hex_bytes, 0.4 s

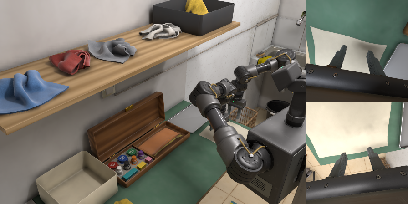R 496 980 1469, -1 100 1, -75 -1 66, 50. L 359 979 1312, -1 100 0, -75 -1 66, 51. Base. Camera 1060, 0 52 86, 100 0 0

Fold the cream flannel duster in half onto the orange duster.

7E47C485B8008008008A97E37D086C8008008008A6800800800
